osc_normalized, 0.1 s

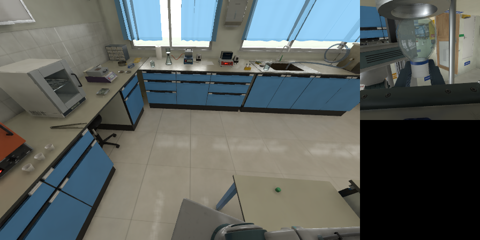R 63 -374 163, -71 68 -17, -69 -72 0, 31. Base. Camera 2 178 843, 70 25 -67, 34 -94 0

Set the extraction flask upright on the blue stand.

[-0.004, 0.012, -0.038, 0.000, 0.000, 0.000, 1.00, 0.000, 0.000, 0.000]
